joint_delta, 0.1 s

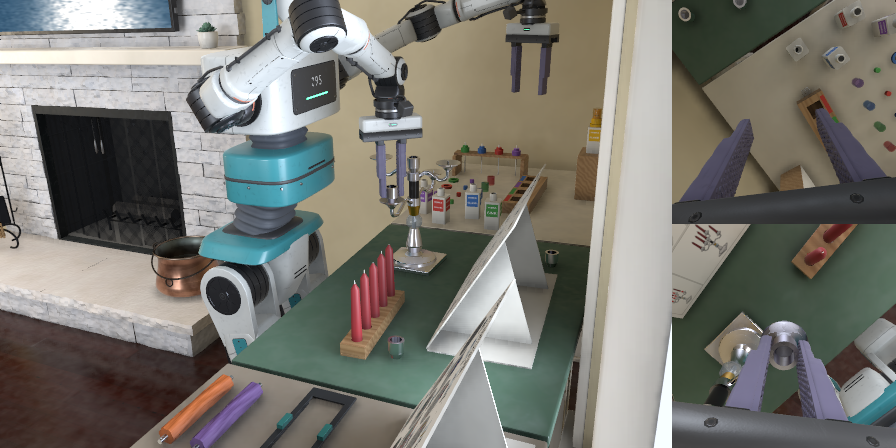R joints 122 12 -112 115 -66 66 145, 328 -10 1004, 0 0 -100, -81 -58 0, 28. L joints 122 50 -111 53 -76 106 -112, 520 480 1159, 0 0 -100, -92 39 0, 70. Torso joints 399. Base. Camera 857 -1291 1426, -44 83 -34, 89 45 -5

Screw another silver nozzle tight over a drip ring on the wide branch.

R499499499499499499502515 B500500500
